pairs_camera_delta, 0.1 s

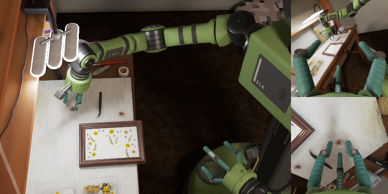R -254 17 1637, -26 64 72, -97 -20 -17, 41. L 190 162 1365, -62 -58 53, 79 -47 40, 102. Camera 1346, 2 -63 -78

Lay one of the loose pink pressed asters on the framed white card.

R: position x=+0 y=+0 z=+1 rotation rx=+0.1 ry=+0.6 rz=-0.5 | L: position x=+0 y=+0 z=+0
